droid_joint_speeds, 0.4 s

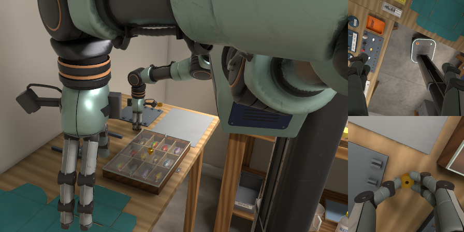R joints 4 45 55 49 -70 -120, 370 -610 15, 0 0 -100, -7 100 0, 13, tips 0 -16 144, 12 14 146, -12 15 146. L joints 11 117 140 -63 78 -46, 314 326 461, 0 0 -100, 0 -100 0, 126, tips 0 75 145, 12 -74 147, -12 -74 147. Torso joints 934. Base. Camera 204 697 763, 0 -89 -46, -100 -4 7

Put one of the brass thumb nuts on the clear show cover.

[-0.23, 0.25, 0.44, 0.22, -0.16, 0.23, 1.00, 0.000, 0.000, 0.000, 0.000, 0.000, 0.000, 0.000, 0.000, 0.000, 0.01, -0.02, 0.00, -0.01, 0.01, 0.01, 0.00, 0.000, 0.000, 0.000, 0.000, 0.000, 0.000, 0.000, 0.000, 0.000, 0.000, 0.000, 0.000, 0.000]
